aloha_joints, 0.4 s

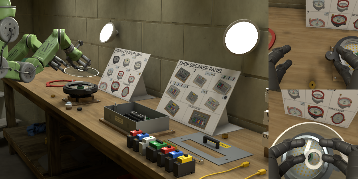R joints -28 -22 84 64 24 -101 130, 569 25 195, 64 20 -75, 29 -96 0, 24, tips 18 -22 129, 18 18 128, -18 25 130, -18 -24 130. L joints 3 -40 61 110 148 100 -120, 507 220 175, 74 5 -67, 6 -100 0, 96, tips 18 56 146, 18 -56 147, -18 -57 147, -18 57 147. Torso joints 696. Base. Camera -296 -1898 544, 52 83 -22, 85 -53 0
[0.045, -0.693, 1.065, 1.919, 2.590, 1.750, -2.098, 0.76, 0.018, 0.056, 0.146, 0.018, -0.056, 0.147, -0.018, -0.057, 0.147, -0.018, 0.057, 0.147, -0.483, -0.392, 1.462, 1.113, 0.422, -1.760, 2.269, 0.19, 0.018, -0.022, 0.129, 0.018, 0.018, 0.128, -0.018, 0.025, 0.130, -0.018, -0.024, 0.130, 0.696, 0.000, 0.000, 0.000]

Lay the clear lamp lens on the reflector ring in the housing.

[-0.041, -0.679, 0.935, 1.903, 2.608, 1.579, -1.960, 0.77, 0.018, 0.056, 0.147, 0.018, -0.057, 0.147, -0.018, -0.057, 0.146, -0.018, 0.057, 0.146, -0.482, -0.392, 1.465, 1.113, 0.424, -1.764, 2.270, 0.19, 0.018, -0.022, 0.129, 0.018, 0.018, 0.128, -0.018, 0.017, 0.128, -0.018, -0.018, 0.128, 0.696, 0.000, 0.000, 0.001]
